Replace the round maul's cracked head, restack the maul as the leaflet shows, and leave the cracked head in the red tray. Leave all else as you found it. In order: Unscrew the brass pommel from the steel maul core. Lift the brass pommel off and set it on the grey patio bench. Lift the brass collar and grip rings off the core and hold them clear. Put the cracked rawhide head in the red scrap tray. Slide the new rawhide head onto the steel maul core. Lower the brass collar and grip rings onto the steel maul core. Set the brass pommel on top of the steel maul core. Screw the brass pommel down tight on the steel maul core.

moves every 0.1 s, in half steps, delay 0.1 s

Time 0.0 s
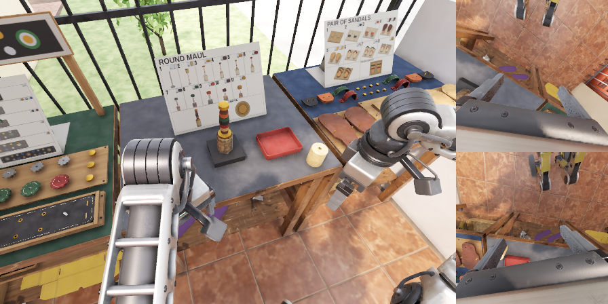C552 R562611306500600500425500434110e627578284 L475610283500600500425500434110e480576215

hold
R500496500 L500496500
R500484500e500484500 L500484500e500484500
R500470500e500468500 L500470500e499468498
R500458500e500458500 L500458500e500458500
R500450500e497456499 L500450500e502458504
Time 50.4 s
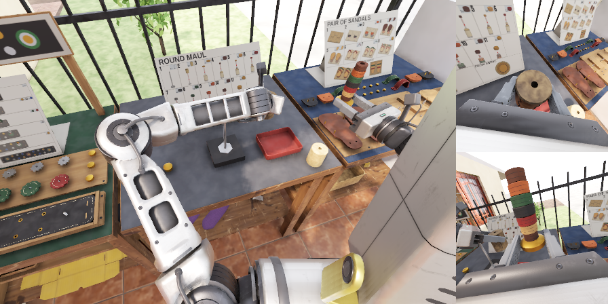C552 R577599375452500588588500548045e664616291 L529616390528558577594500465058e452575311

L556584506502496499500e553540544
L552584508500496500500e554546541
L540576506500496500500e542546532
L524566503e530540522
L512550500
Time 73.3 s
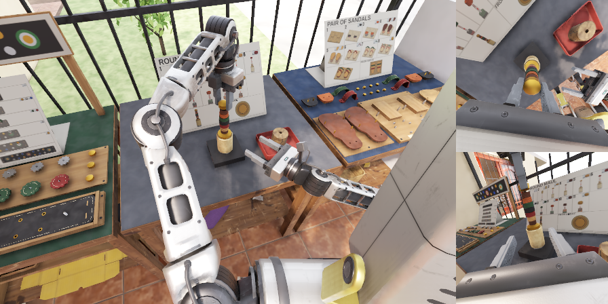C552 R515635361424500565565500576066e626649309 L492612381500600500574500432033e463575317

L500502500500608500500
L500502500500608500500
L500502500500608500500
L500502500500608500500
L500502500500608500500
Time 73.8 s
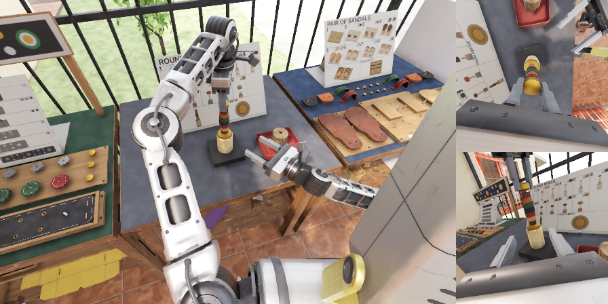C552 R515635361424500565565500576066e626649309 L492612381500600500492500400033e463577318

L498502501500608500500e499500498
L500502500500608500500
L500502500500608500500
L500502500500608500500
L500502500500602500500
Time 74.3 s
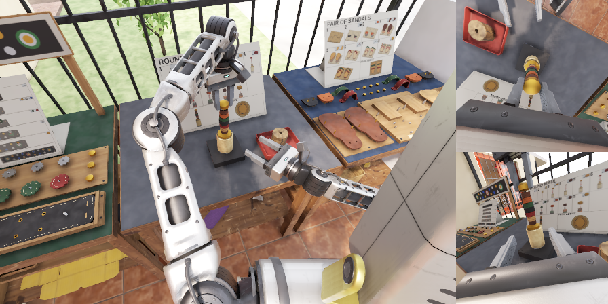C552 R515635361424500565565500576066e626649309 L492612381500600500407500462033e463578318

L501502502500564500500
L501502502500524500500
hold
hold
L500502500502492499511
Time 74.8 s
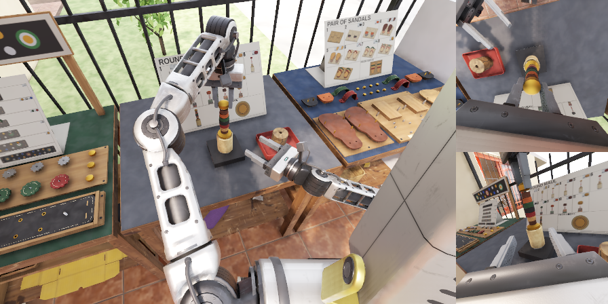C552 R515635361424500565565500576066e626649309 L492612381500600500401500511033e463579319

L500502500502480499500
L501502502500446500500
L500500500500412500500
L500498500500394500500
L498498501500392500500
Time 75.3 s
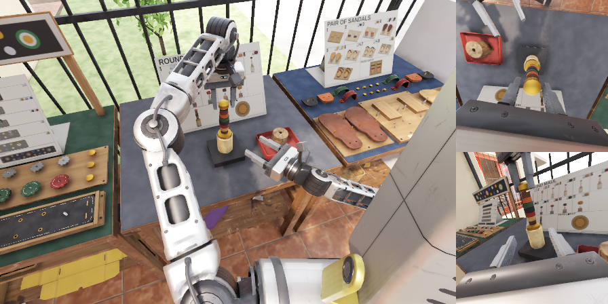C552 R515635361424500565565500576066e626649309 L492612381500600500404500473044e463579318

L500500500500392500500e501490497
L500500500500392500500
L500500500500392500500
L500500500500392500500
L500500500502394499500
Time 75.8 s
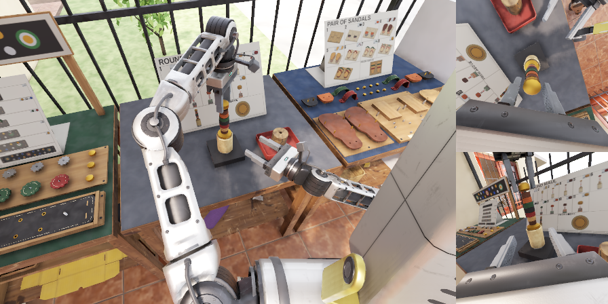C552 R515635361424500565565500576066e626649309 L491612381500600500472500404044e463577318

L500500500502394499500
L500500500500392500500
L500500500500392500500e504488495
L500500500500392500500
L500500500500392500500
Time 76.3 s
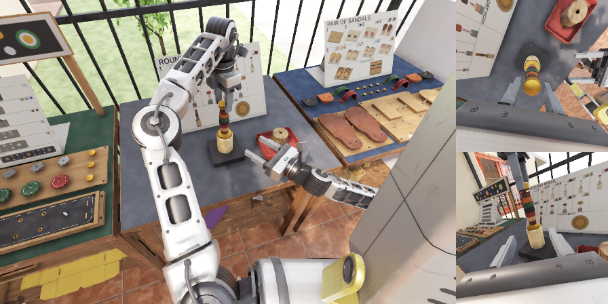C552 R515635361424500565565500576066e626649309 L492612381500600500565500424044e463575317

L500500500500392500500
L500500500500392500500
L502500499500392500500
L500500500500394500500
L500500500500394500500
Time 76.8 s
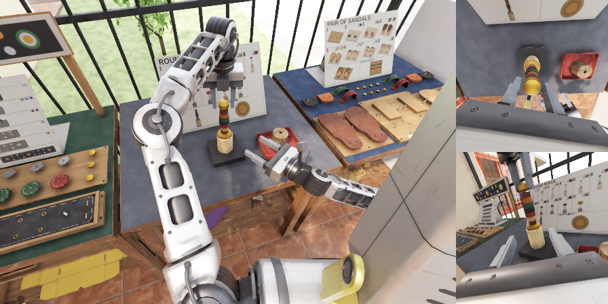C552 R515635361424500565565500576066e626649309 L492612381500600500599500515044e464574317

L500500500500392500500
L500500500500392500500e504486495
L500500500500392500500
L500500500500392500500
L500500500500392500500
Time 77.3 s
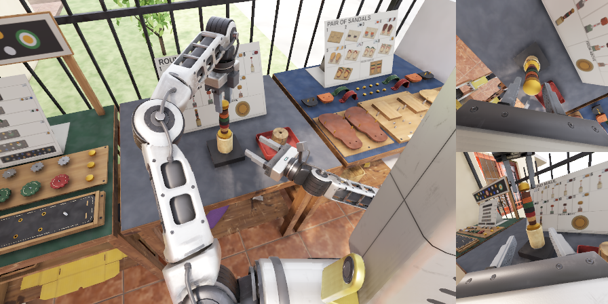C552 R515635361424500565565500576066e626649309 L492612381500600500541500591044e465571316

L500500500500392500500
L500500500500400500500
L500500500500432500500
L500498500500468500460
L500498500500494500460
